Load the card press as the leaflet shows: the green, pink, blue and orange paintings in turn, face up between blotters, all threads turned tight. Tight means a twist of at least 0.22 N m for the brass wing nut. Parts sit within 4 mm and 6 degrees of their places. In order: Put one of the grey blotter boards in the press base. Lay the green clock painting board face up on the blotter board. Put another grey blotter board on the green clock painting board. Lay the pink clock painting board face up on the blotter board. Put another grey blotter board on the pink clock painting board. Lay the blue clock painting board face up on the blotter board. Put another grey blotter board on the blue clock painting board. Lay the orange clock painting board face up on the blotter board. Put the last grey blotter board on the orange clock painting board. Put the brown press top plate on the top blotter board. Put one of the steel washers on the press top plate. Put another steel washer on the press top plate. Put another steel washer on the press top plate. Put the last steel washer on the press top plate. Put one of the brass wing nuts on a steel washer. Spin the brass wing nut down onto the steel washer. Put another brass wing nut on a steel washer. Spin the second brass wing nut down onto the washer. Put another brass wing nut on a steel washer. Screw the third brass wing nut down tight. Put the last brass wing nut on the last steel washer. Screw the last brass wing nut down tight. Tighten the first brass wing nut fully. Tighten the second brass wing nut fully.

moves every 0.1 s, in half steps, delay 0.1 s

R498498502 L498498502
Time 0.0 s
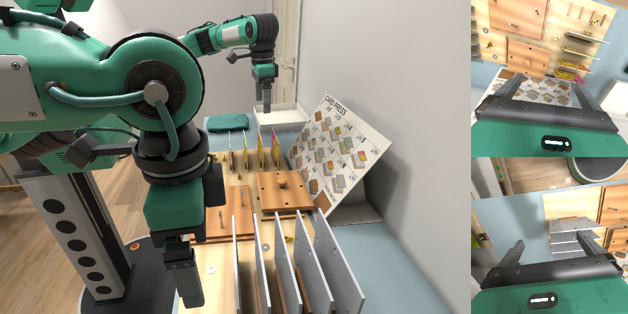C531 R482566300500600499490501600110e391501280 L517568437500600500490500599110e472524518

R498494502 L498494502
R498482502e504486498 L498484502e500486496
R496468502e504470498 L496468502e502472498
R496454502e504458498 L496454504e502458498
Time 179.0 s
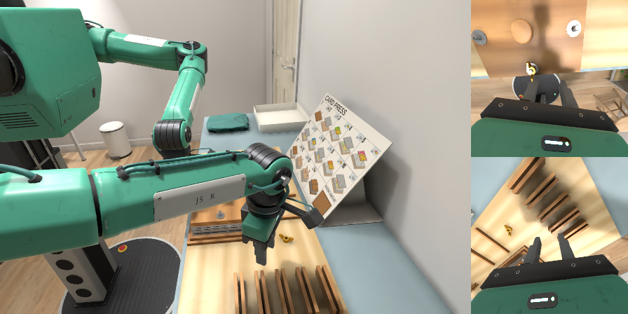C531 R507613333500600500452500412036e429535288 L457618385501600500478501402042e459534473

L526500539
L544498524
L554498503
L552498483
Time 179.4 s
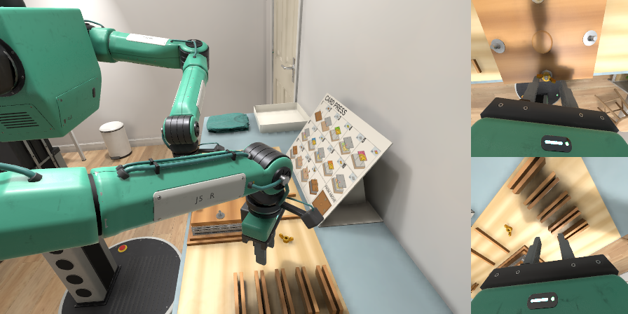C531 R507613334500600500452500412036e429535288 L464618391501600500478501402043e460534479

L533498465
L510498455
L484498458
L463498470
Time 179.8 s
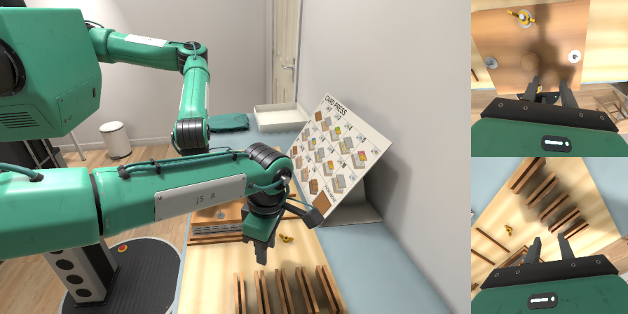C531 R507613334500600500452500412036e429535288 L468618384500600501478501402043e459535473

L447498489
L443500509
L451500529
L468498545
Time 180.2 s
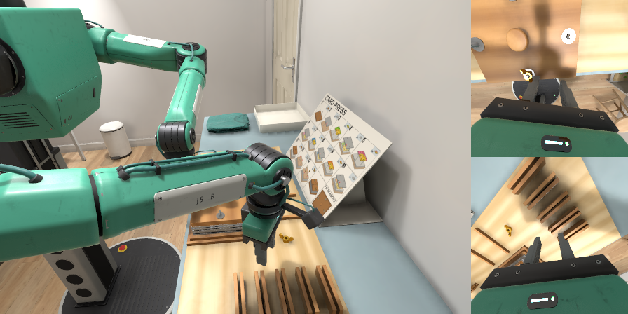C531 R507613333500600500452500412036e429535288 L459618383501600501478501402042e459535470

L497498548
L522498542
L542500528
L553500509
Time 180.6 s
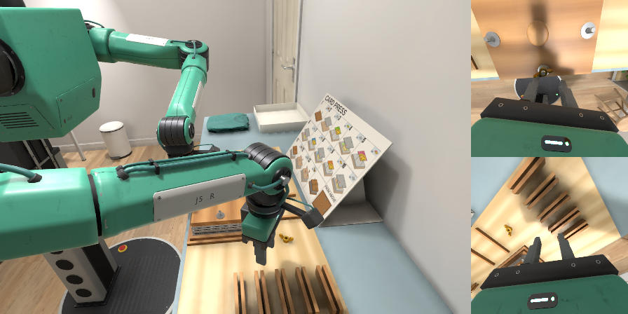C531 R507613333500600500452500412036e429535288 L459618391501600500478500402042e460534478

L552498485
L541498466
L512498455
L488498457
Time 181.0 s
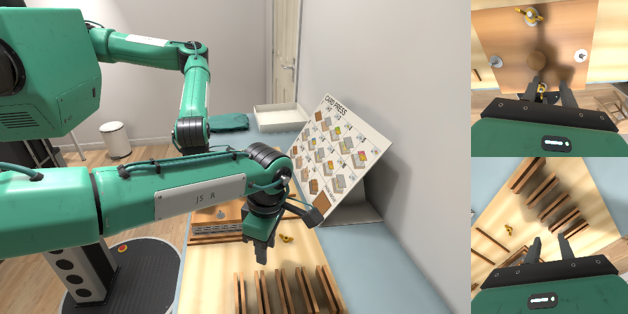C531 R507613334500600500452500412036e429535288 L469619386500600501479501402043e459535473

L465498469e495498469
L451498483
L460498496
L478498500
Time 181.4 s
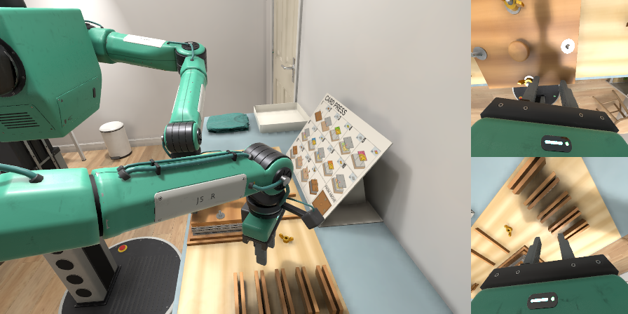C531 R507613333500600500452500412036e429535288 L463619382501600501478501402043e459534470

hold
hold
R503502510500498498496 L488490501
R510510525 L490482503500498502469
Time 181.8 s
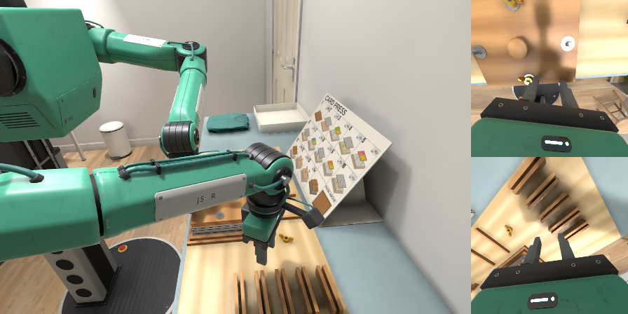C531 R508613334501600500453500412032e430535288 L463619382502600501478501403043e459534470

R524522546 L494470518500490502500
R536532566 L504466539500478500500
R548542585 L512472567500464500500
R552546591498498500500 L517478592500450500500
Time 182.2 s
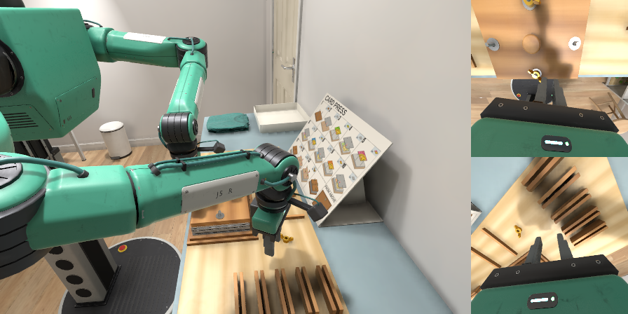C531 R513619344501600500453501412032e436539295 L462613387501600501488501401012e460531474

R546542583 L522484611500440500500
R536534568e545524575 L521490619500436500500
R522520542e529512551 L519496620500434500500
R512508523 L519500618500432500500
